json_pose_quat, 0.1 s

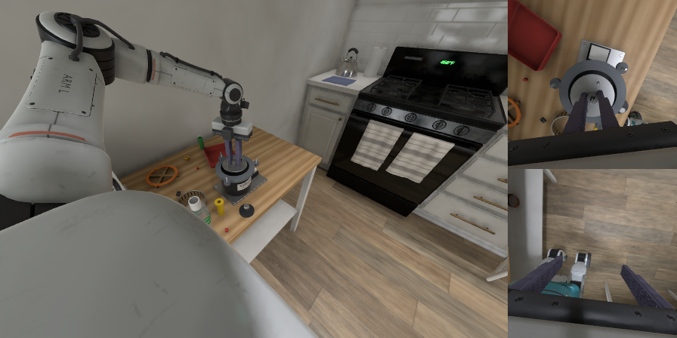R 311 -204 355, 0 0 -100, 0 -100 0, 128. L 437 471 144, -2 1 -100, 43 -90 -1, 23. Base. Head 45 42. Camera 127 58 562, 53 53 -67, 71 -71 0
{"right": {"position": [0.311, -0.204, 0.355], "rotation": [0.001, -1.000, 0.000, -0.001], "gripper": 0.128}, "left": {"position": [0.437, 0.471, 0.144], "rotation": [0.006, -0.975, -0.220, 0.007], "gripper": 0.023}, "base": [0.000, 0.000, 0.000], "head": [0.783, 0.732]}

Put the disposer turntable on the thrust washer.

{"right": {"position": [0.312, -0.203, 0.355], "rotation": [0.000, -1.000, 0.000, 0.000]}, "left": {"position": [0.437, 0.471, 0.136], "rotation": [0.005, -0.975, -0.220, 0.001], "gripper": 0.000}}
